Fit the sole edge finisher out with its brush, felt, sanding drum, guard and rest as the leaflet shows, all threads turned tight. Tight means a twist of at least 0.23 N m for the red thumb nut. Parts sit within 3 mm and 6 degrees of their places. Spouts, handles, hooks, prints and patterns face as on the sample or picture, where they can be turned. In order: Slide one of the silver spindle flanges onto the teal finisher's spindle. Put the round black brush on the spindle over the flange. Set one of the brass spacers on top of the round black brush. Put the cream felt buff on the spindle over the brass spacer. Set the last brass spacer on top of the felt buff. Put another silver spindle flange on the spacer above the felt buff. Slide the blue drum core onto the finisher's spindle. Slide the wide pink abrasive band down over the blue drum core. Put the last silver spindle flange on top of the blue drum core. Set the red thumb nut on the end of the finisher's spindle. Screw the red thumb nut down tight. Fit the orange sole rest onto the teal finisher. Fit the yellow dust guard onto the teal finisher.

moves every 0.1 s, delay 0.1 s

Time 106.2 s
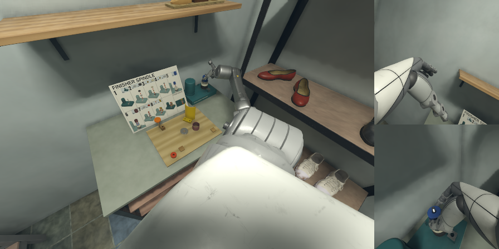C550 R537633473442571541558500582027t514520634i516578636m507548568r489547560e568613346 L393530279510543590595522479104t509510633i525388635m506387635r489387631e361570186 E447550

Rt500499500m500500506r500497507
Rt500501500m500500507r500499506
Rm500500506r500500504
Rr500500503
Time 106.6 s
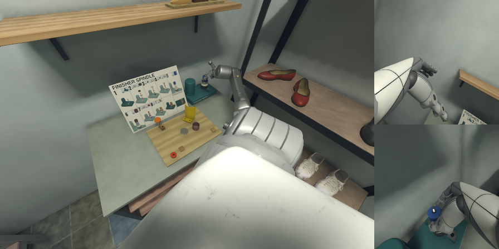C550 R537634473442571541558500582031t513518634i516583636m507547577r489544569e568613346 L393530279510543590595522479104t509510633i525388635m506387635r489387631e361570186 E447550

Rm500500502
hold
hold
R500489498t500498500i500502500
R500478495t499496500i500504500
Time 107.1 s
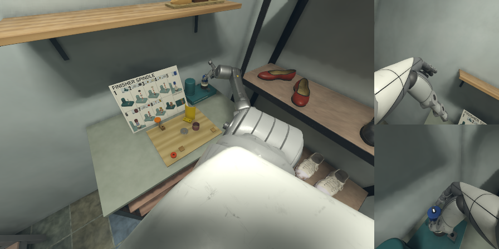C551 R537632473442570541558500582031t513518634i516584636m507547580r489544571e568613346 L393530279510543590595522479104t509510633i525388635m506387635r489387631e361570186 E447550

R499471485
R499471473500499500500e513504489
R498484462500495500500e517511479
R497502453500492500500e520516470
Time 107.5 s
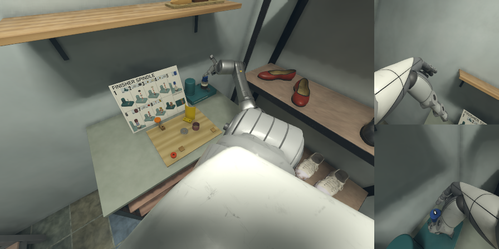C550 R536622463441571540556500583036t513515634i516587636m507547580r489544571e575614341 L393530279510543590595522479104t509510633i525388635m506387635r489387631e361570186 E447550

R497512450500491500500e520518465
R497514450499492501500e518517463
R496515449499492501500e517516462
R496515449500492500500e516514461
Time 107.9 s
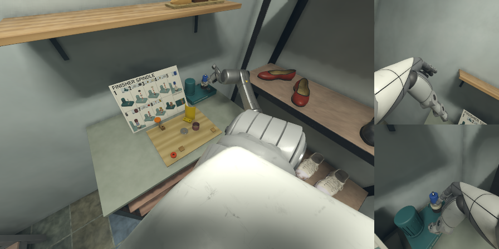C550 R534628441437571533546500589036t513515634i516587636m507547580r489544571e583622324 L393530279510543590595522479104t509510633i525388635m506387635r489387631e360570186 E447550

R497515449500493500500e515512460
R497515449499493501500e514510459
R496515448499492501500e513509458
R496515449500492501500
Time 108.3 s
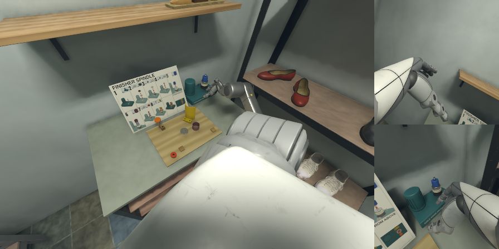C550 R532635420434571526537500593036t513515634i516587636m507547580r489544571e589627306 L393530279510543590595522479104t509510633i525388635m506387635r489387631e360570187 E447550

R497515449500493500500
R497514449499493500500e511502457
R496515449499492501500e509501456
R496515450500493501500
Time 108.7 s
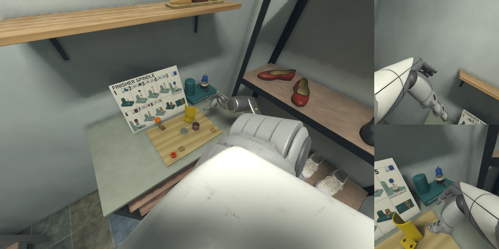C550 R530641398432571519527500596036t513515634i516587636m507547580r489544571e593628287 L393530279510543590595522479104t509510633i525388635m506387635r489387631e360570187 E447550

R497514452500493500500
R497513456500493500500
R498510466499495501500
R499507477499497501500e501497480
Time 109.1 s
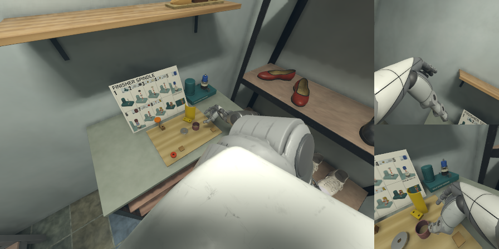C550 R528647380431571514519500598036t513515634i516587636m507547580r489544571e596625271 L392530279510543590595522479104t509510633i525388635m506387635r489387631e360570187 E447550

R500503488
hold
hold
hold
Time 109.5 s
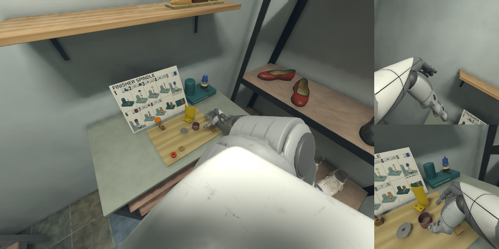C550 R528648377430571513518500598036t513515634i516587636m507547580r489544571e596625268 L392531279510543590595522479104t509510633i525388635m506387635r489387631e360570187 E447550

hold
hold
R501500500
hold
hold
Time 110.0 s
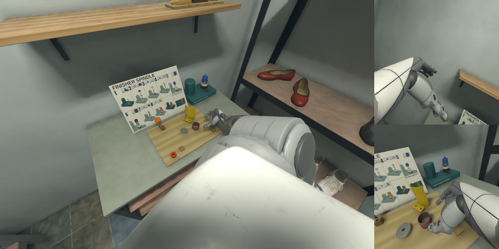C550 R528648377430571513518500598036t513515634i516587636m507547580r489544571e596625268 L392531279510543590595522479104t509510633i525388635m506387635r489387631e360570187 E447550

hold
R493505500
R485511501
R479515503
R479517503
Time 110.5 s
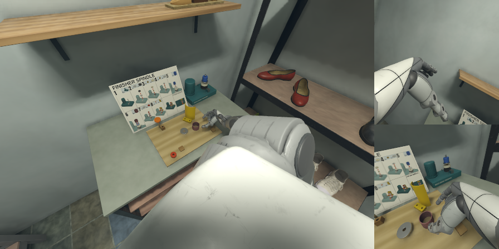C550 R523652378430571513518500598036t513515634i516587636m507547580r489544571e592629270 L392531279510543590595522479104t509510633i525388635m506387635r489387631e360570187 E447550

R484515502
R489512501
R493510500e490507500
R494509500e491506500
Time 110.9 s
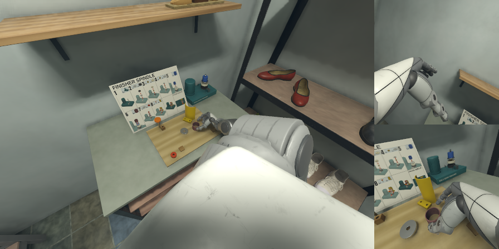C550 R517658379430571513518500598036t513515634i516587636m507547580r489544571e587633271 L392531279510543590595522479104t509510633i525388635m506387635r489387631e361570187 E447550

R497506500e495504501
hold
hold
hold
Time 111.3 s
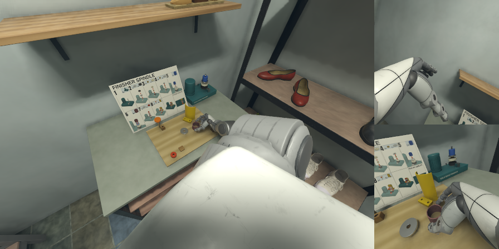C550 R516660379430571513518500598036t513515634i516587636m507547580r489544571e586633271 L392530279510543590595522479104t509510633i525388635m506387635r489387631e360570187 E447550

hold
R500499499t500503500i500498500
Rt501506500i500495500
hold
Ri500494500
Rt500502500i500493500
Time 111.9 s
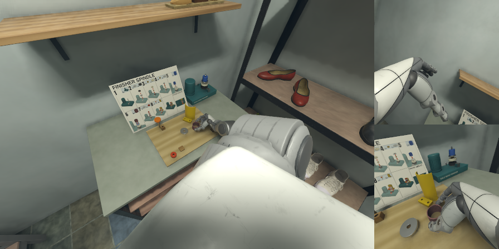C550 R515660379430571513518500598029t514520634i516583636m507547580r489544571e585633271 L392530279510543590595522479104t509510633i525388635m506387635r489387631e360570187 E447550

Rt500502500i500493499
Rt500499500i500497499
Rt500504499i500495499
Rt501509498i501491498m500500497r500500497
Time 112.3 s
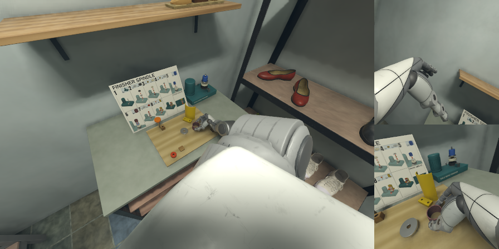C550 R515660379430571513518500598027t513519634i516578635m507547580r489544571e585633271 L392530279510543590595522479104t509510633i525388635m506387635r489387631e360570187 E447550

Rt501510499
Rt501509499m500500496r500500497
Rt501509499m500500497r500500497
Rt501509499m500500497r500500497
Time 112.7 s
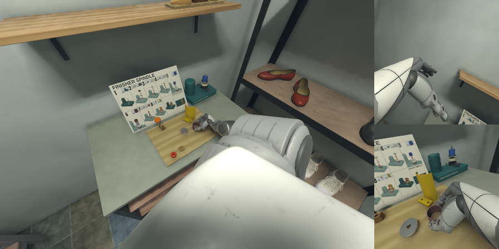C550 R515660379430571513518500598025t514521634i516577635m507547576r489544568e585633271 L392530279510543590595522479104t509510633i525388635m506387635r489387631e360570187 E447550

Rt501509499m500500497r500500497
Rt501509499i501492499m500500497r500501497
R501498499
R502489500t501509499m500500497r500501497
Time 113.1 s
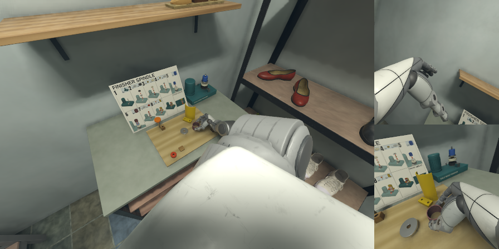C550 R515660379430571513518500598025t514521634i516577635m507548572r489544564e586633271 L392530279510543590595522479104t509510633i525388635m506387635r489387631e360570187 E447550

R504480504
R510475515500502500500t500508499m500500497r500501498
R517474527500504500500e504498524
R523477536500505500500t500508499m500501498r500501499e504497529
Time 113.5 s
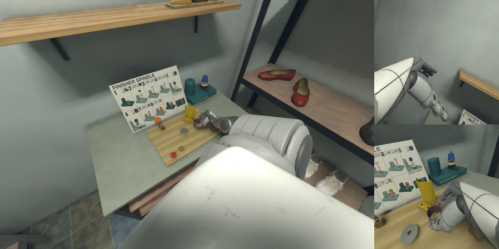C550 R519652384431571514520500598025t514521634i517578635m507548569r489545561e588632278 L392530279510543590595522479104t509510633i525388635m506387635r489387631e361570187 E447550

R525479540501506500500t500509499e505495532
R526481540501506500500t500509499e505494532
R526481540500506500500e503493533
R524480541500507500500e501493535
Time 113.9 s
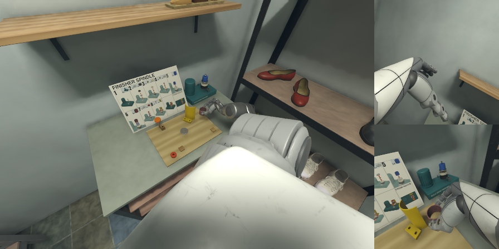C550 R530643402432571520528500596026t514521634i517578635m507549568r489546560e591629291 L392530279510543590595522479104t509510633i525388635m506387635r489387631e360570187 E447550

R520480542501507500500e499492536
R516480544501507499500e496492538
R513480545500507499500e493490541
R509480546500507500500e491490542
